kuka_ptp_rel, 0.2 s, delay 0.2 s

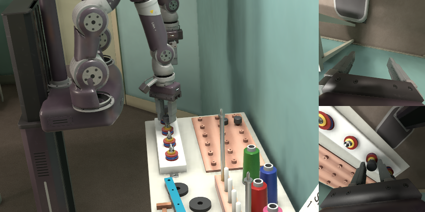R joints -14 9 24 134 -1 14 -36, 288 -135 69, -1 -1 -100, -77 64 0, 35. L joints 23 8 25 112 0 35 -23, 357 315 121, 0 0 -100, 0 100 0, 94. Torso joints 671. Base. Camera 198 -1622 776, 4 91 -41, 99 -8 -7

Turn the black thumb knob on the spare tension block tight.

R: PTP_REL {A1 -0.29, A2 -0.01, A3 0.14, A4 -0.24, A5 -1.22, A6 0.31, A7 -21.92}
